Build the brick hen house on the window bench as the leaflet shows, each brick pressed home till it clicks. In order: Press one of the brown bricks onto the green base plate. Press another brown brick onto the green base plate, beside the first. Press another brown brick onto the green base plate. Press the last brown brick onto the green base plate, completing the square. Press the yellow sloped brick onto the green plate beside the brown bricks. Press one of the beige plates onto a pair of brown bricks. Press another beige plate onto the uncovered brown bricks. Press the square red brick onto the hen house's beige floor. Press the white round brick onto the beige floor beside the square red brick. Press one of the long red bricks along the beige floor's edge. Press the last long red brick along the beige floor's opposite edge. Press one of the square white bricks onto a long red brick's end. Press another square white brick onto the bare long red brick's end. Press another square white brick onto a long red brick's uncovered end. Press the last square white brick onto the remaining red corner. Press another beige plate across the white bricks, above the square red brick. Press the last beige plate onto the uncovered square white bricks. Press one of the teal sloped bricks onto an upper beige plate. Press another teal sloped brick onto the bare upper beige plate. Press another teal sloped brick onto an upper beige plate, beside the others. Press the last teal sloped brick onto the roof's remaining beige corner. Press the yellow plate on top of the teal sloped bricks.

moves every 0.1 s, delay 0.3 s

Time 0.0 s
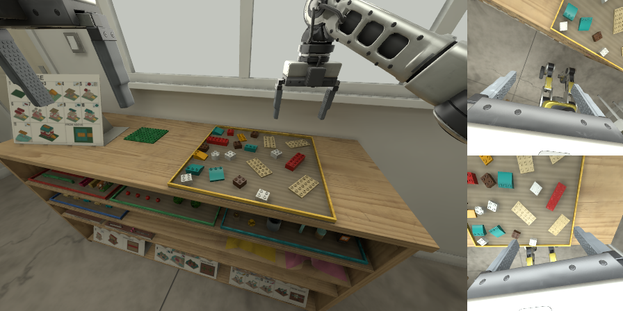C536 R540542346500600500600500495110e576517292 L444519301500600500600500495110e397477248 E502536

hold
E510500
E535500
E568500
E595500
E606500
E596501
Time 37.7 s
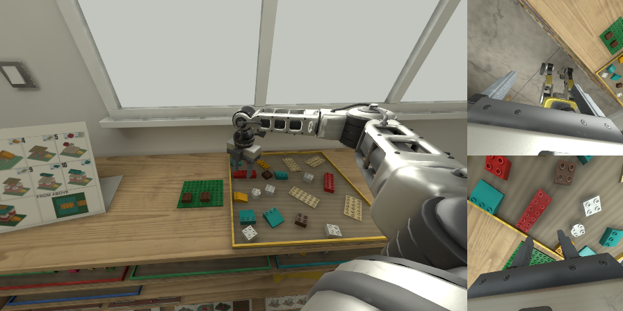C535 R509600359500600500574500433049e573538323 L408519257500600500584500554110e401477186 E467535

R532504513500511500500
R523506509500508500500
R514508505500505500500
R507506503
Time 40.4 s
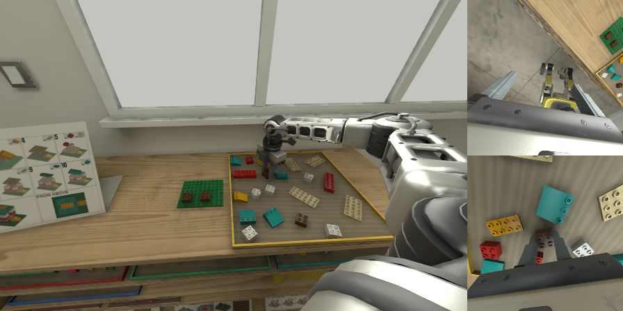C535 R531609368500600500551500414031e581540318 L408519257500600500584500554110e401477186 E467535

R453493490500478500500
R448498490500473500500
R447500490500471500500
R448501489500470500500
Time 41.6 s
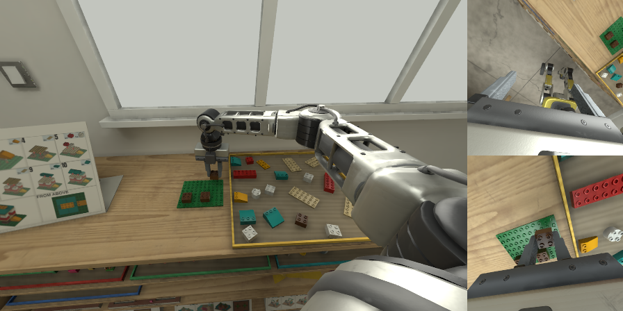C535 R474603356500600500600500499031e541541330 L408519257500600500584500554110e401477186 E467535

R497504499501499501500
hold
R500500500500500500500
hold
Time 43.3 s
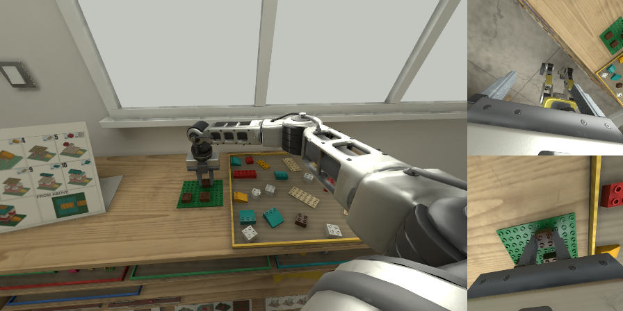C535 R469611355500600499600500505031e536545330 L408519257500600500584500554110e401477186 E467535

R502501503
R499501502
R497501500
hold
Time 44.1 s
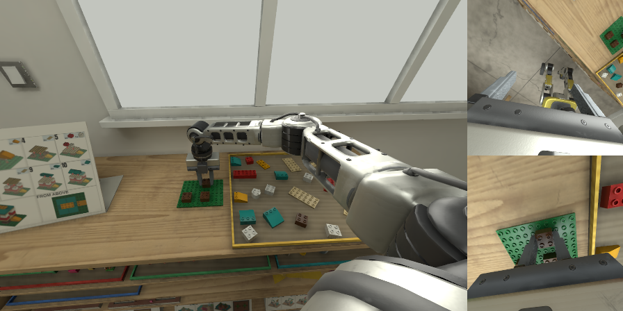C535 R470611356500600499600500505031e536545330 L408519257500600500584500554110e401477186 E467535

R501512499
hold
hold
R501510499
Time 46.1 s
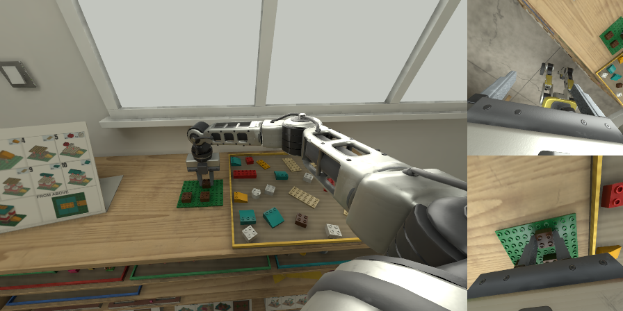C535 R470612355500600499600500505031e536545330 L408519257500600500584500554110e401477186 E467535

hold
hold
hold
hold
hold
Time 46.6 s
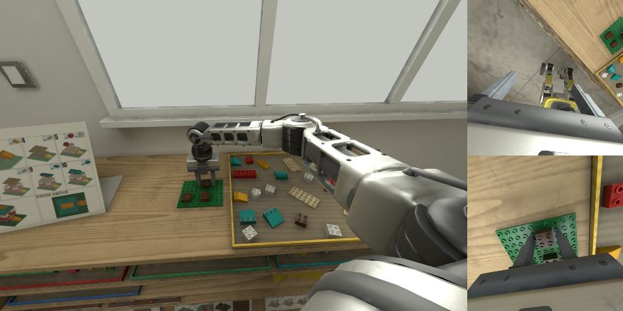C535 R470612355500600499600500505043e536545330 L408519257500600500584500554110e401477186 E467535

R501492500
R503483499
R511477495500501500500
R522477489500503500506
R534484483500505500500e540487499
R544493479500507500500e549493495
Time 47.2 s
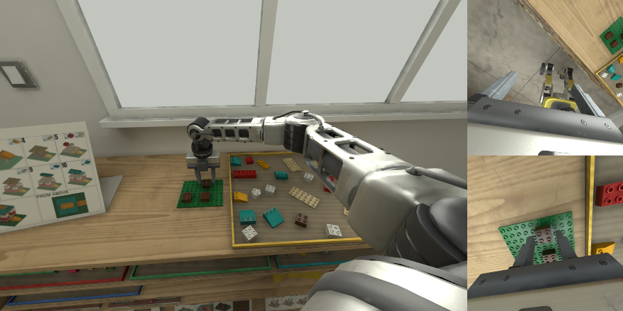C535 R472606354500600499600500505043e539542330 L408519257500600500584500554110e401477186 E467535

R548498477499509500500e551497491
R549500476499510499500
R550500476499510499500
R550500476500510500500
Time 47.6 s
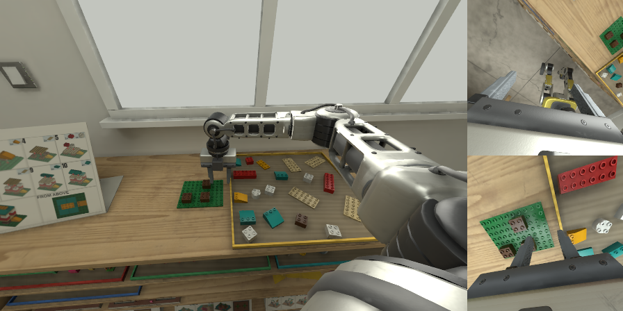C535 R489602346499600500600501495049e559539328 L408519257500600500584500554110e401477186 E467535

R550500476500511500500
R550500476499511499500
R550500476499511499500
R550500476500510499500
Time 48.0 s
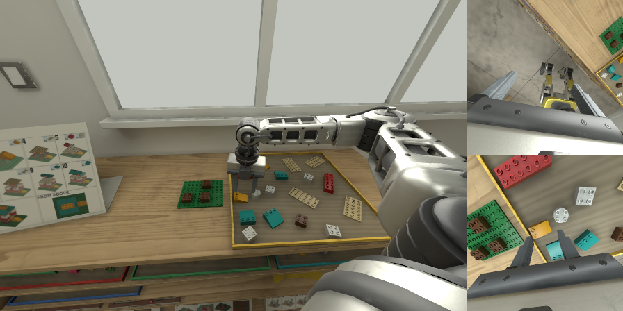C535 R511601335499600500598501479049e581539319 L408520257500600500584500554110e401477186 E467535

R549500476500510500500
R547500477499509500500
R542501480499507499500e529494455
R535503483500505499500e522497460
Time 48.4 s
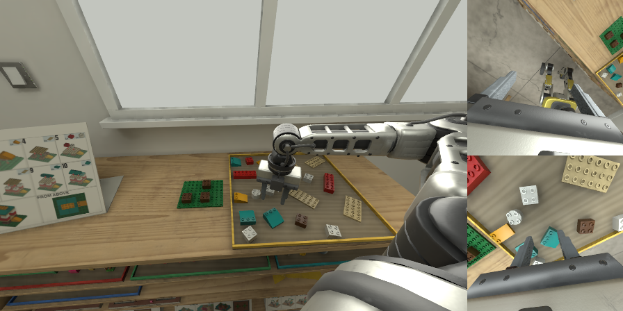C535 R532601324499600500593501464049e600536301 L408520257500600500584500554110e401477186 E467535

R524507488500504499500
R515509493
R507506497499501500500
R502502499
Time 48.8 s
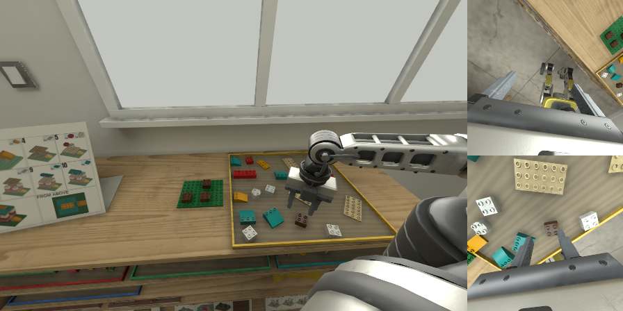C535 R547602317500600500590500456049e610534284 L408519257500600500584500554110e401477186 E467535

hold
hold
hold
R499506500
R498513499500501500500
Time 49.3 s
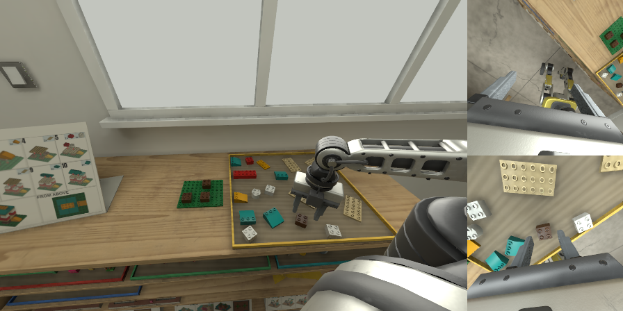C535 R549604316500600500589500455049e610533282 L408519257500600500584500554110e401477186 E467535

R498516499
R499516499
R500513500
R500509500
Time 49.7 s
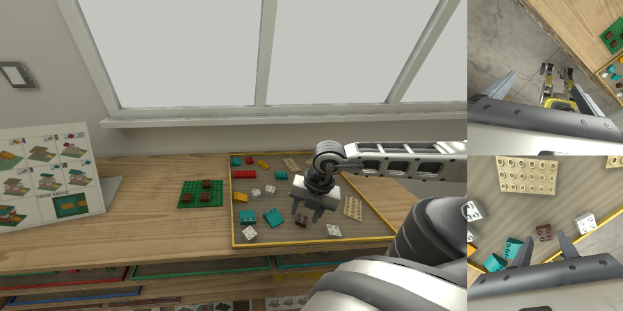C535 R548608316500600500589500454049e610533284 L408519257500600500584500554110e401477186 E467535

R500504500
hold
hold
R500500500500500500460
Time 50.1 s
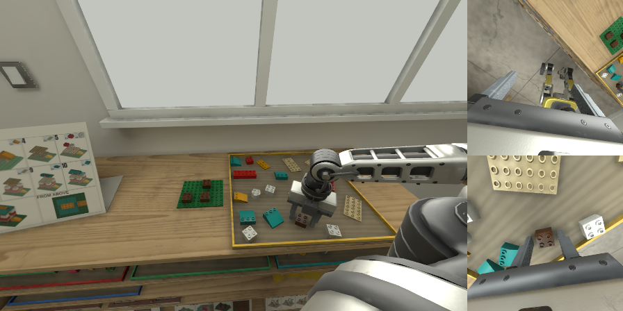C535 R548613316500600500589500454049e609534285 L408519257500600500584500554110e401477186 E467535

R500500500500500500460
R500500500500500500460
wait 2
R500500500500500500490
R500500500500500500490
R500500500500500500490
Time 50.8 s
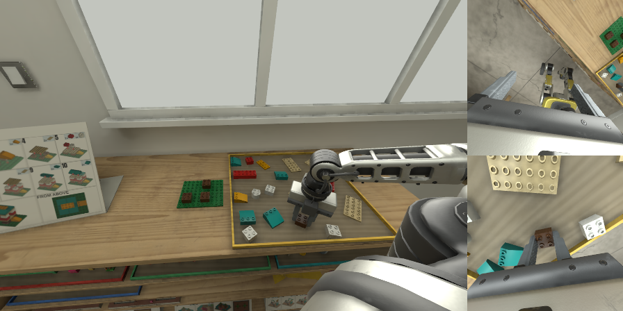C535 R548613316500600500589500454031e609534285 L408519257500600500584500554110e401477186 E467535

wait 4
R500491500
R498482501
R488477505500499500500
R476477509500497500500
R463485515500495500500
R454494519500494500500
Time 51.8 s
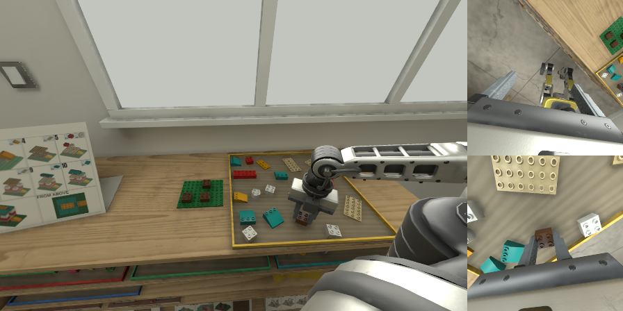C535 R547607316500600500589500454031e609534286 L408519257500600500584500554110e401477186 E467535

R449499521500493500500
R448500520500492500500e457505548
R448500520500491500500
R449500521501491501500
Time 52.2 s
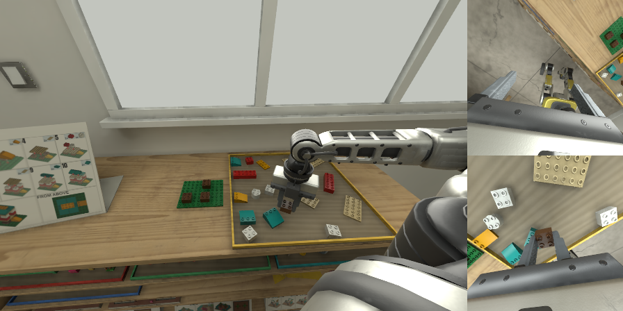C535 R530602323500600500592500461031e596537305 L408519257500600500584500554110e401477186 E467535

R449501521501491501500
R449500520500490501500
R448500520500490500500
R449500521501491500500
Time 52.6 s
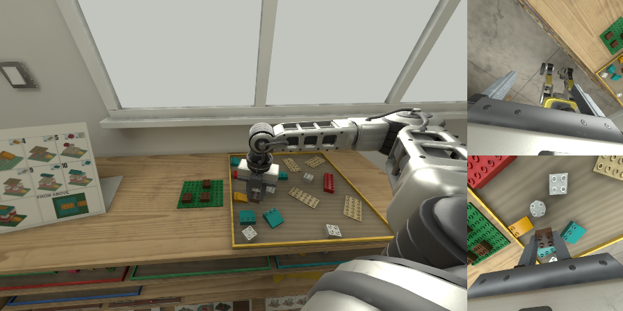C535 R508602332500600500597500474031e576539322 L408519257500600500584500554110e401477186 E467535

R449500521501491501500e449499512
R449500521500491501500
R449501521501491501500
R451501521501492501500
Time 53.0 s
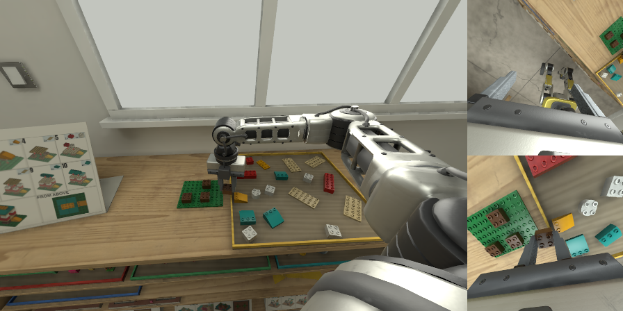C535 R485602341501600499599499488031e553540329 L408519257500600500584500554110e401477186 E467535

R457502519501494500500
R464503515501495500500
R476506511501496501500
R487507507
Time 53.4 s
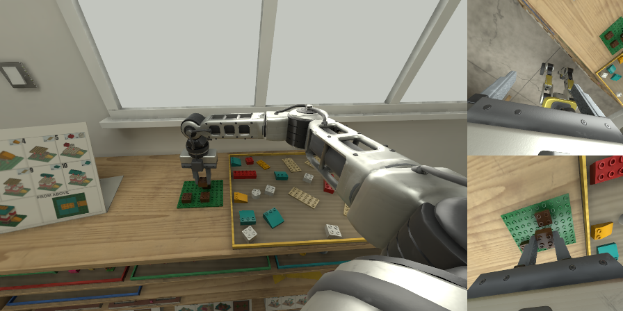C535 R464602350500600499600500500031e530541330 L408519257500600500584500554110e401477186 E467535

R494506504
R497504502
R499502502
R500501501
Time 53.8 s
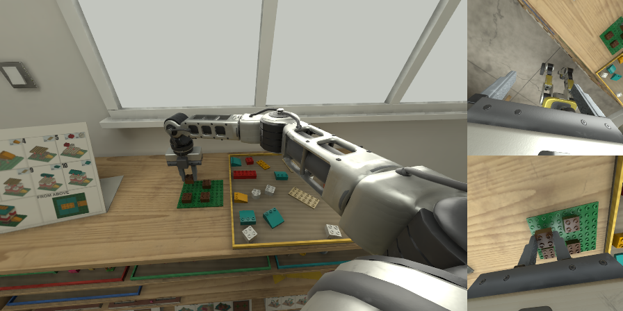C535 R454605354500600500600500505031e521542328 L408519257500600500584500554110e401477186 E467535

hold
hold
hold
R500502500499499500500
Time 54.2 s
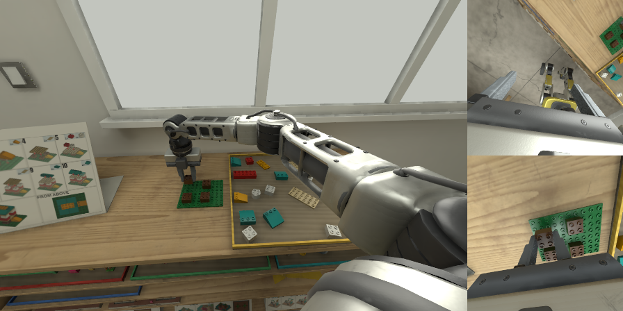C535 R454605355500600500600500505031e520542327 L408519257500600500584500554110e401477186 E467535

R500506500
R500512499
R500515500
R500513500
R500507500
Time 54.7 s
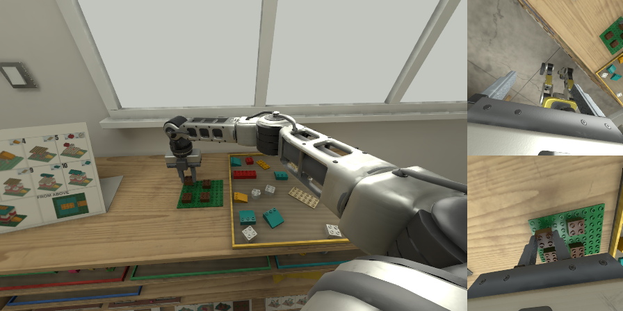C535 R454608354500600499600500506031e520544327 L408519257500600500584500554110e401477186 E467535

R501503499
hold
R501501500
R501501502
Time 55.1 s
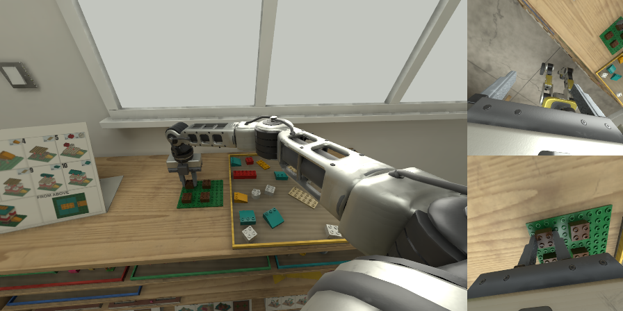C535 R454612354500600500600500506031e519546327 L408519257500600500584500554110e401477186 E467535

R499501502
R497501501
R497501499
R499501497
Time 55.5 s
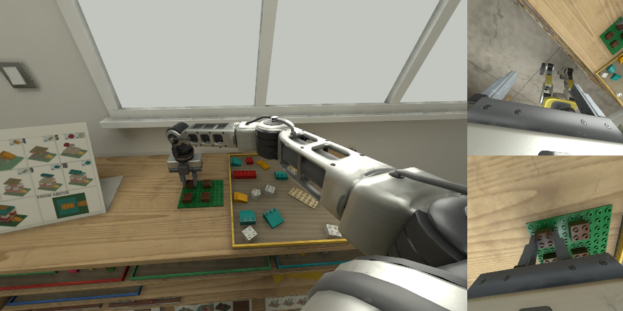C535 R454612355500600499600500506031e519546327 L408519257500600500584500554110e401477186 E467535

R501501498
R502502500
R501504501
R501507501
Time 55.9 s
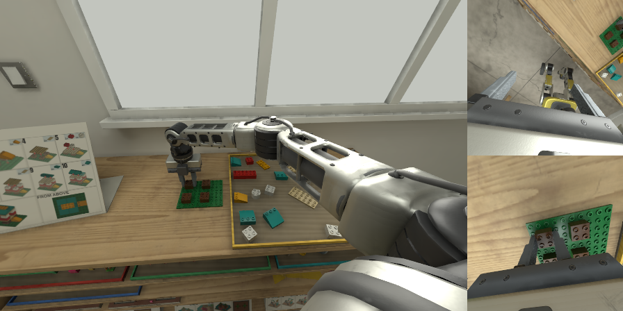C535 R453612354500600500600500506031e519546327 L408519257500600500584500554110e401477186 E467535

R501510501
R501512501
R501511501
hold
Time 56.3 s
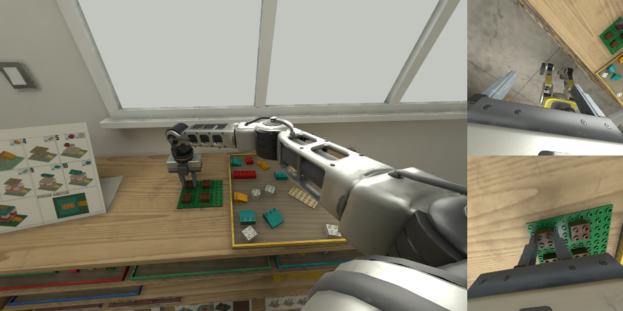C535 R453613355499600499600501506031e519546327 L408519257500600500584500554110e401477187 E467535

hold
R501506501
R501502501
R501499501
R501497501
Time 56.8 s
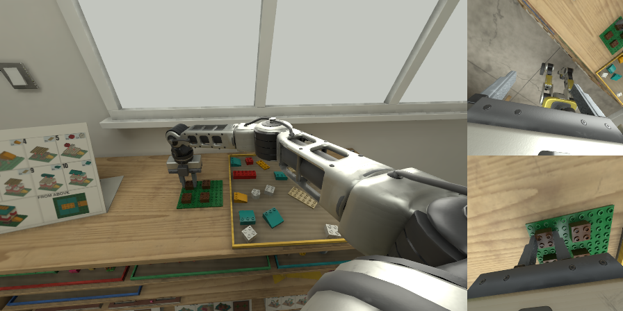C535 R453613355500600500600500506031e519546327 L408520257500600500584500554110e401477187 E467535

R500496500
hold
hold
hold
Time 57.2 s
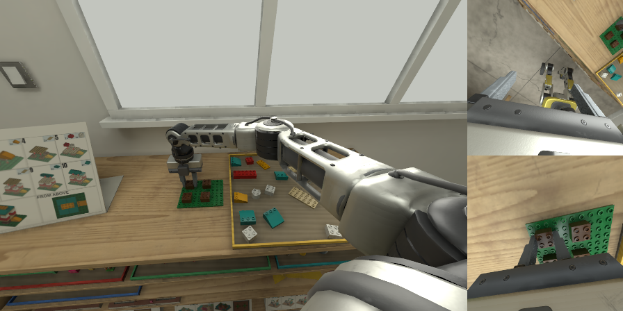C535 R454612355500600500600500506031e519546327 L408519257500600500584500554110e401477186 E467535

hold
R500501500
R500503500500500500514
R500503500500500500512
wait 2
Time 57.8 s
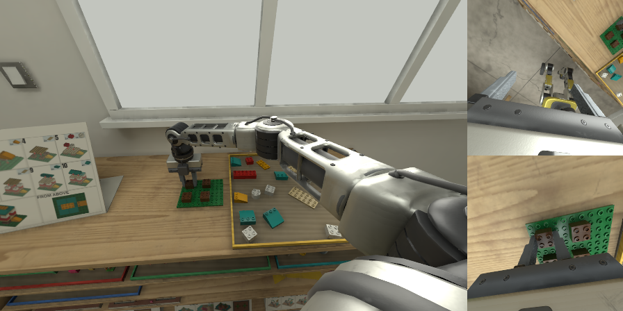C535 R454612355500600500600500506031e519546327 L408519257500600500584500554110e401477186 E467535

hold
hold
hold
hold
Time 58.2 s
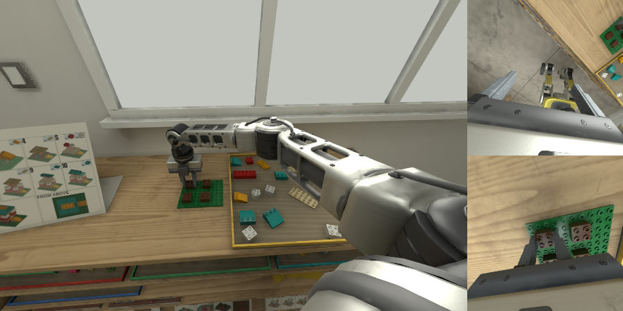C535 R454613355500600500600500506043e519546327 L408519257500600500584500554110e401477186 E467535

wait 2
R500492500
R502484499500501500500
R508477497500505500500
R516477495500511499506
R524483493500519500500
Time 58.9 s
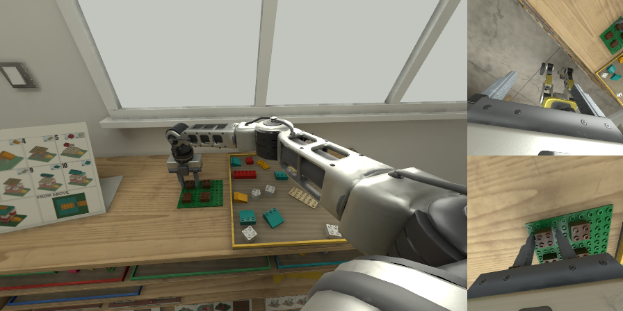C535 R454610354500600500600500505043e520544327 L408519257500600500584500554110e401477186 E467535

R529492491500526500500
R530497491500529500500
R529499491499530500500
R527499491499530500500
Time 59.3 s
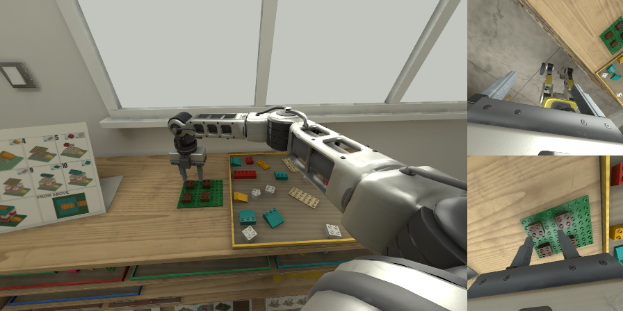C535 R462602352500600500599500484049e532541330 L408519257500600500584500554110e401477186 E467535

R526499491500530500500
R526499492500530500500
R526499492499530500500
R526500492499530499500
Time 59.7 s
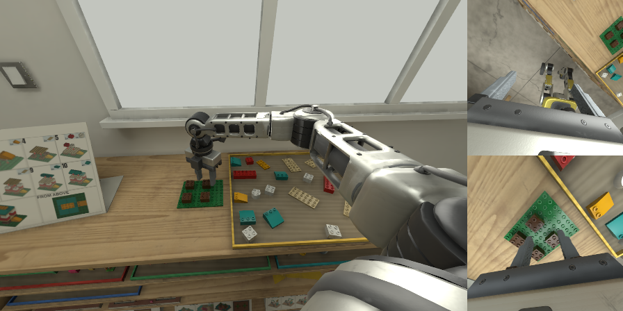C535 R474601348499600500582501442049e546540330 L408519257500600500584500554110e401477186 E467535

R526500491499530499500e524495496
R527500491500529500500
R527500491500528500500
R526502492500525500500
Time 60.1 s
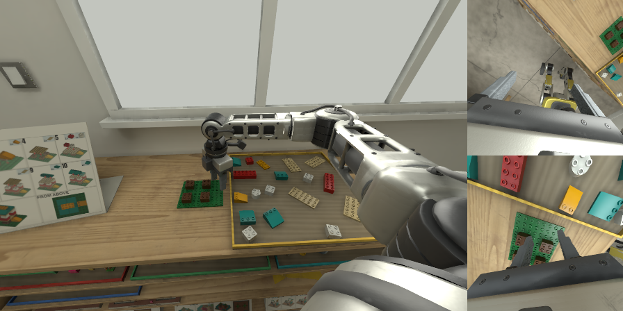C535 R485601344500600500548500412049e557539329 L408519257500600500584500554110e401477186 E467535

R524504493499521499500
R518506494499515499500
R511508496500510500500
R505506498500506500500
